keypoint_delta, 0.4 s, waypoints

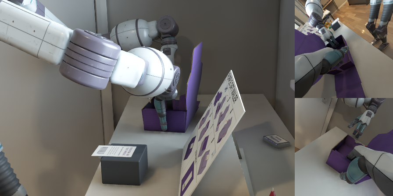R 44 512 1451, 1 100 7, 17 -7 98, 12, tips 21 44 153, 29 77 155, 6 75 154. L 72 437 1739, 10 98 14, 10 -15 98, 0, tips 83 -118 98, 33 -101 130, 7 -106 137. Base. Camera 543, -1 27 96, 100 4 0

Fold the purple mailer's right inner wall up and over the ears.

R494500480501500495497503487t500499500i500499500m499498500 L500500500500499500500500500t500500500i500500500m500500500 B500500500
